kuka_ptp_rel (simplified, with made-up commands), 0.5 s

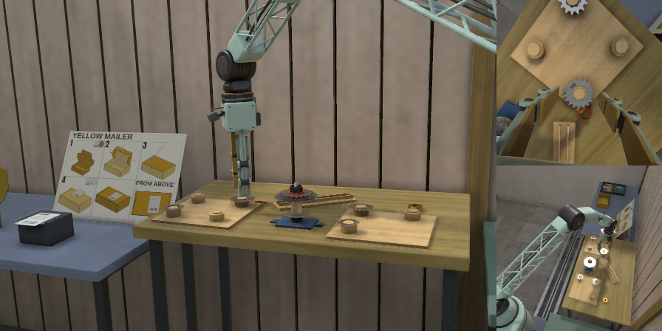R joints 33 59 70 0 51 -65, 845 -530 70, 0 0 -100, 53 -85 0, 91. Torso joints 229. Base. Camera 228 912 463, 37 -90 -21, -93 -37 -4

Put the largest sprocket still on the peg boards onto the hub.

PTP_REL {A1 0.00, A2 1.00, A3 0.07, A4 -0.01, A5 -1.08, A6 -0.49}
